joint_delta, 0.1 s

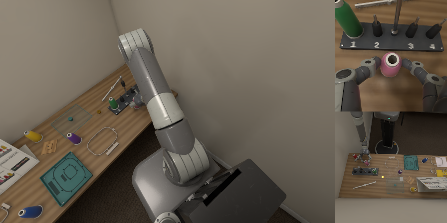R joints 9 60 -8 115 -20 -49 113, 664 -81 90, 68 14 -72, 23 -97 3, 42, tips 0 -33 176, 30 125 157, 0 32 178, -30 121 160. Torso joints 906. Base. Head -36 58. Camera -4 116 981, 43 -31 -85, -59 -81 0

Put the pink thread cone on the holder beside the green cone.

R500500500500500500500483t500512496i500493506m500479493r500494504 B500500500
